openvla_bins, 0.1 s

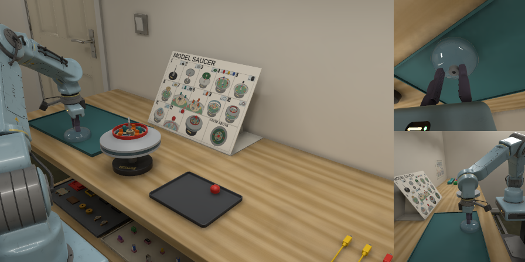R -438 -21 1288, 1 91 41, -53 -34 77, 29. Base. Camera 552, 0 -91 -41

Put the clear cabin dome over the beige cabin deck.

128 128 128 128 128 128 0 128 128 128
